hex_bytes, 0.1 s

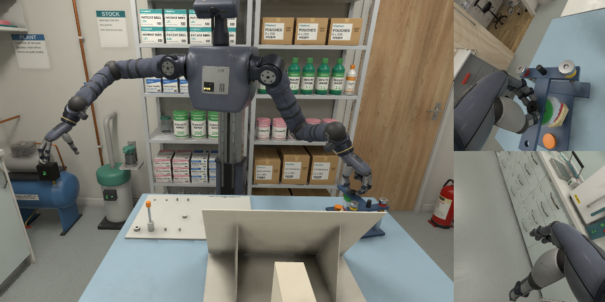R -676 430 1023, 0 100 0, -70 0 -71, 96, tips 15 -12 123, 21 106 124, 4 106 125, -13 107 122, -28 104 102. L 459 480 847, -1 100 1, -78 -1 62, 17, tips 16 -30 124, 24 -63 125, 6 -62 124, -10 -40 61, -21 -40 55. Base. Camera 615, 0 37 93, 100 -1 0

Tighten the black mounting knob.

8008008008008008000008008008008008008008008008008008008008008008008068027FD7FC804A5DF9F8008008008008008008008008008017FB7EC7FE7F97F3800800800
